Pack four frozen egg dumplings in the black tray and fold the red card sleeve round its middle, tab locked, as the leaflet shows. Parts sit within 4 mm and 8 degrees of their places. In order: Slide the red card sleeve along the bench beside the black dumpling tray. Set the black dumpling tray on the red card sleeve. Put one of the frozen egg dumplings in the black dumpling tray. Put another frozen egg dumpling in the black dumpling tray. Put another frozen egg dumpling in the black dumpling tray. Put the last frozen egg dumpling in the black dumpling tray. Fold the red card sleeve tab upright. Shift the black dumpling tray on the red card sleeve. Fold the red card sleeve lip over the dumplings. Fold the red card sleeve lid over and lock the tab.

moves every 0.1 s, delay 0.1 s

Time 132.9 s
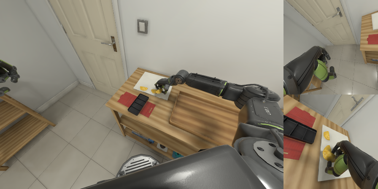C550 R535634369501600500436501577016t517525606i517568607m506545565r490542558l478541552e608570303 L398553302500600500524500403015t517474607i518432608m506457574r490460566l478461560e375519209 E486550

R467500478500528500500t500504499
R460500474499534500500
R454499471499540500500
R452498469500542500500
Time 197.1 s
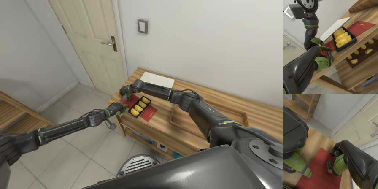C550 R469646364493600505418491557009t517530606i519563607m507543574r490540566l478539560e561591315 L467650334518595526448531420000t532422594i529391622m505460564r490462559l478462554e388585260 E486550

R506504493499500499500
R505504493498500498500i501488492 Li494507502
R504505494498499497500t500499501
R502506495497499496500i501489493 Li494507502
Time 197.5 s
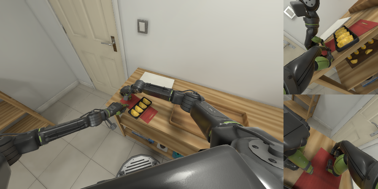C550 R471646363494600504418493557007t517531605i519562607m507543574r490540566l478539560e561591315 L467650334518595525448531420000t532422594i528391622m505460564r490462559l478462554e388585260 E486550

R502506496497499496500t501498502i502490493
R501506496i502491494
R501505496499500498500 Li495507502
R500503496t501498503
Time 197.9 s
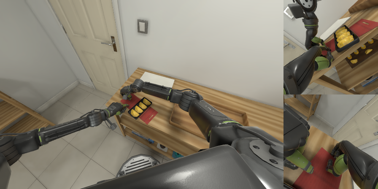C550 R471648363498600501418498557007t517531605i518562607m507543574r490540566l478539560e559590316 L467650334517595525448531420000t532422594i528390621m505460564r490462559l478462554e388585260 E486550

Rt501497503i501492495 Li495507503
Ri501493495 Li495508503
hold
Ri501494495 Li495507503
Rt502496504i501494496
